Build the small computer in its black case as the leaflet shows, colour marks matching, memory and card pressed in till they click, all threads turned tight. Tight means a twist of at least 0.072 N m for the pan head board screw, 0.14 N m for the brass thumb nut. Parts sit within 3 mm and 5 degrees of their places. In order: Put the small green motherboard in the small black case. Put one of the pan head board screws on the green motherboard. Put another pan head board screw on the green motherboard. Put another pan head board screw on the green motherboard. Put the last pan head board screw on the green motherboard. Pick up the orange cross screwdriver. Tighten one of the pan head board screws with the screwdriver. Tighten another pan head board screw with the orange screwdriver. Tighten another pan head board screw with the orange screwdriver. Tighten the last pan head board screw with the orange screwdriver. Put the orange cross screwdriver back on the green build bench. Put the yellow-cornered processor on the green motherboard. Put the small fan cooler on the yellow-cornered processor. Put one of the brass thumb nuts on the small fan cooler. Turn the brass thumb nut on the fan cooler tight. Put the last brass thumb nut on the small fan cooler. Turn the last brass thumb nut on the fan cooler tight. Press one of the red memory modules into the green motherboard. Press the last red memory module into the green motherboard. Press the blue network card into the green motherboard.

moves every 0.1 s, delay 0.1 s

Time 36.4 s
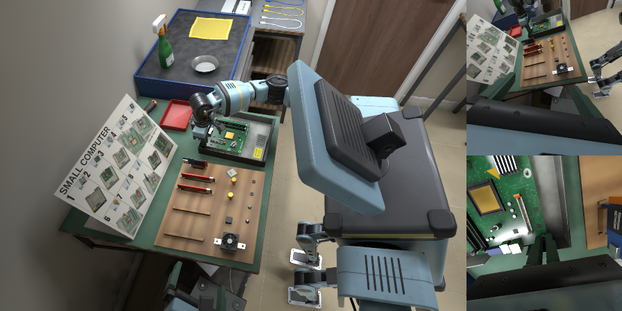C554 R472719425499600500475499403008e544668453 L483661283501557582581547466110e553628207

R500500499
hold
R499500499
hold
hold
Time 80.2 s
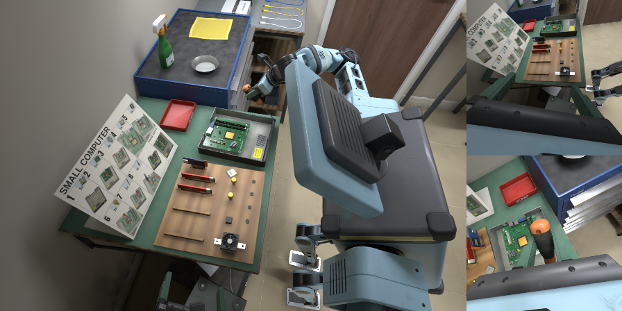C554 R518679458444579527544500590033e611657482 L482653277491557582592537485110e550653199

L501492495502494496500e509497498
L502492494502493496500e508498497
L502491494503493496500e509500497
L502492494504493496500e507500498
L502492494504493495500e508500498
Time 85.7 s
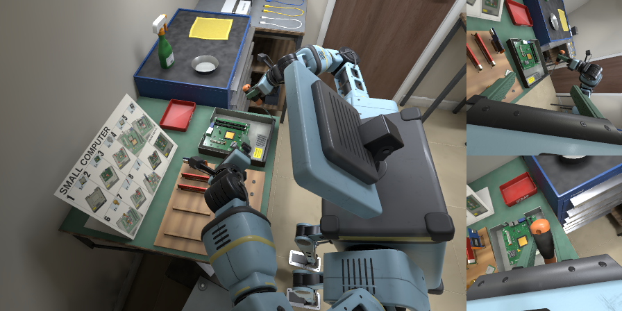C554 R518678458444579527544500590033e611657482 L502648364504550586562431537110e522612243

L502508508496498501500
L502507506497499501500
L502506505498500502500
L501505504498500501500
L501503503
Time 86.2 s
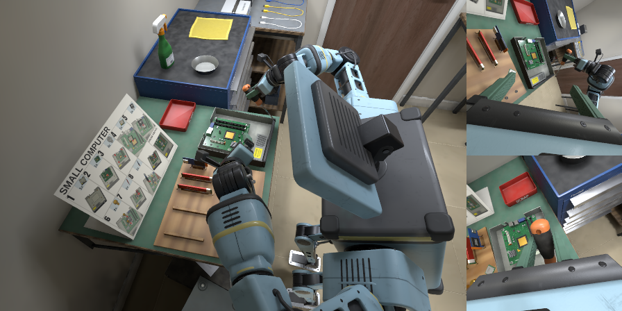C554 R518678458444579527544500590033e611657482 L503652368501556583563435543110e521611248

L500501502499499500500
hold
hold
hold
hold
hold
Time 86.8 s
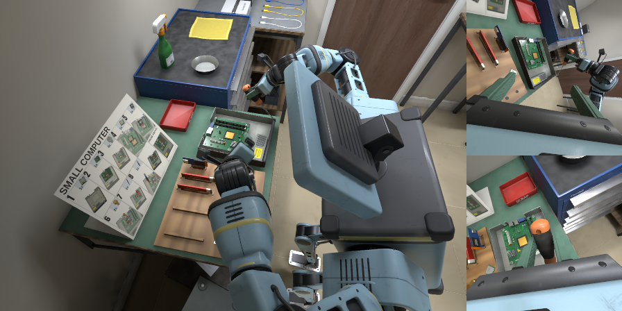C554 R518678458444579527544500590033e611657482 L503652368501557582563436544110e520612248

L499500498
L498500497
L497499496
L498499497
hold
L500500500
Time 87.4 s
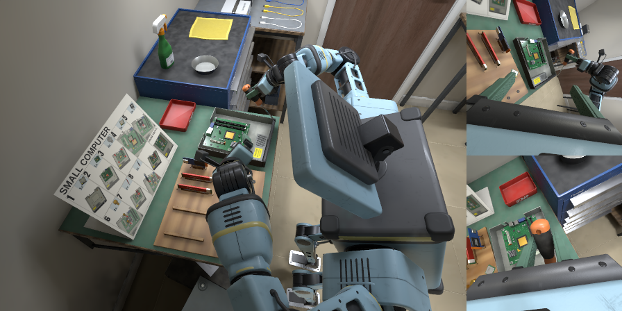C554 R518678458444579527544500590033e611657482 L502652367501557582563436544110e520613247

hold
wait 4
R495496485498498500500 L500500488500500500484
R490491470495496501500 L500500474501500500460
R485487457493495501500 L500500461
R483486450492494501500 L500501455500500500460
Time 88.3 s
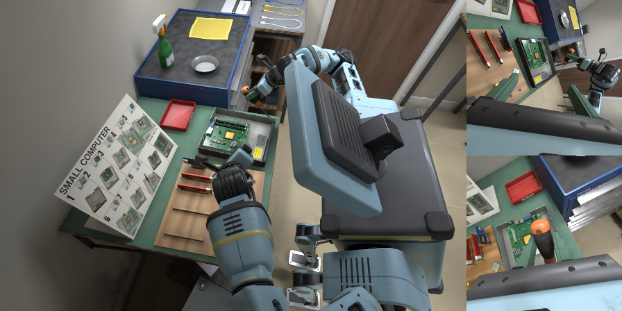C554 R515676449443579521541505591033e602657482 L502652359500556583563436543084e523616237

R482485447491494501500 L501501455500500500469
R482485448491494502500e457493493 L501501459500500500473
R482485447491493502500e458491490 L500500467
R483484447491493501500 L500500477
R483484448491493501500 L500500489
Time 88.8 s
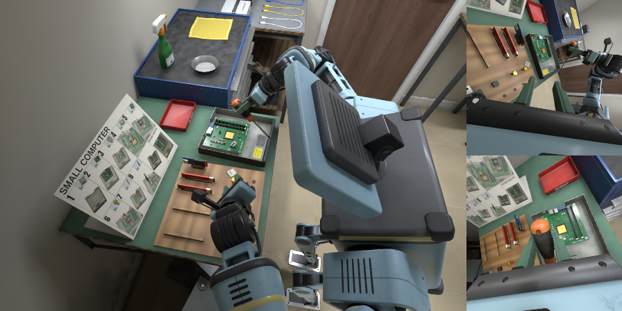C554 R506668420440580501529521593033e578654477 L502652338500556583563436543036e531624220

R482484448491493502500
R482485448491493502500
R483484448491493502500e463492477 L500500501500499500500
R483484448491494501500e465492476 L500500500
R483483447490494501500e467491474
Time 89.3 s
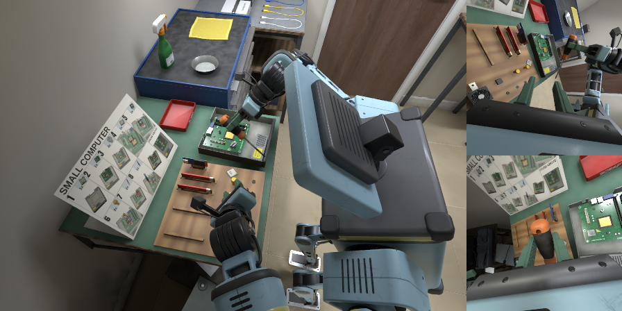C554 R496659392439577480517537591033e556650465 L502652336499556583563436544036e532625219

R483484448491493502500
R483483448491493502500
R484484449491494502500
R485485451491494502500
R488488462493495501500
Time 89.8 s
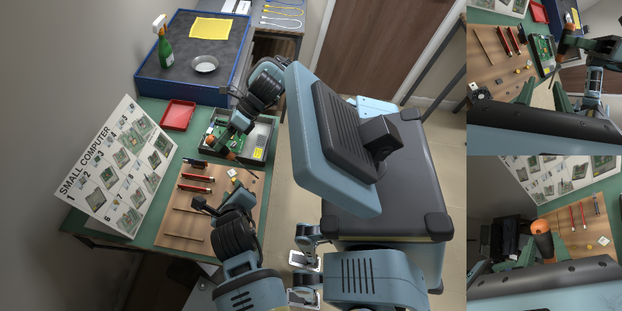C554 R488650363441570461506552585033e540647448 L502652336499556583563436544036e532625219

R491491474495496501500
R496495487
R499499497
hold
hold
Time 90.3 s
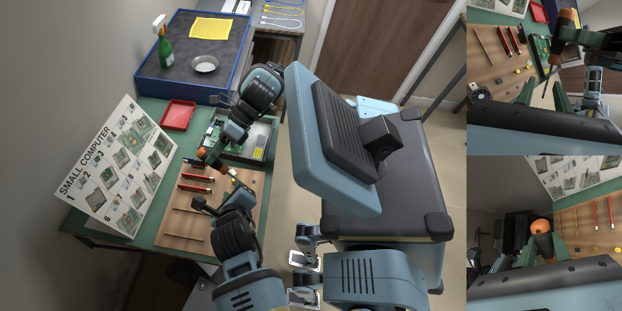C554 R484647354442567454501557582033e537647443 L502652336499556583563436544036e532625219

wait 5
L501500501
L502500503
L503500504
L503501503
hold
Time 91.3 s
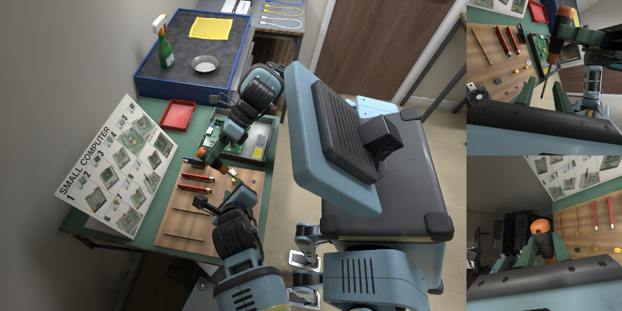C554 R484647354442567454501557582033e537647443 L503652338499556583563436544036e532624220

hold
hold
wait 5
L500504508500501500496
L500508517499501500491
R500500500 L500510524499501500500
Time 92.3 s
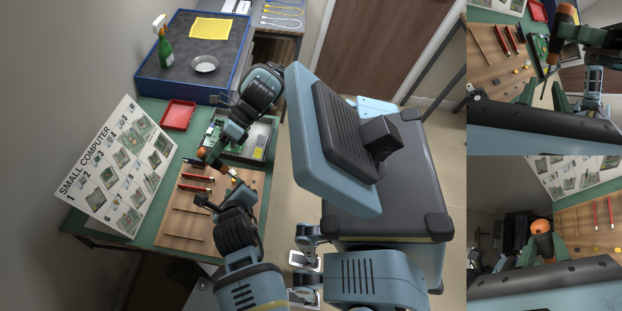C554 R484647353442567454501557582033e537647443 L503654341500556583563436544027e529622223

L501511525499501500497e484495522
L501510521e486498518
L500507514500501500500e492497513
L500503507
hold
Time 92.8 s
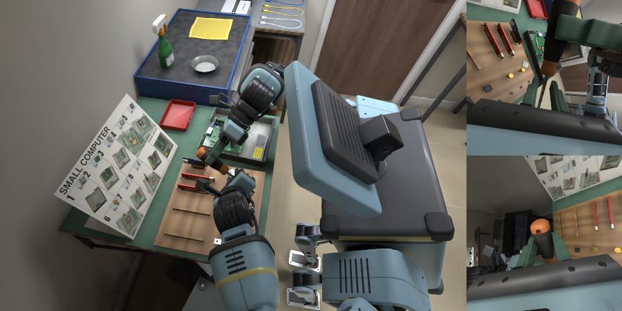C554 R484648353442567454501557582033e537647443 L503658351502557582564436543024e524620231

hold
L500500499500500500476
hold
hold
hold
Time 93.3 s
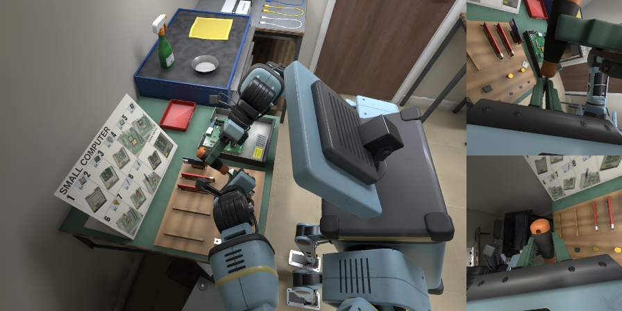C554 R484647353442567454501557582033e537647443 L503658351502557582564436543005e524620231

hold
R500500500
hold
hold
R500500500500500499513
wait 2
L500500500
